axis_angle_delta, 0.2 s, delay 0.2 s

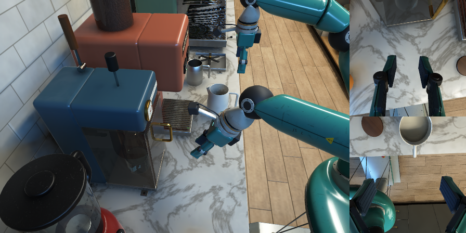R 485 -389 1165, 0 0 -100, 0 -100 0, 96. L 605 -48 1102, 50 -9 -86, -19 -98 0, 36. Camera 589 367 1639, 14 -69 -71, -99 -15 -4

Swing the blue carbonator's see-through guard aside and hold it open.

right position: 0.0 0.0 0.0
left position: 5.9 -6.4 -2.1; rotation: -0.22 -0.92 -0.32 13.0
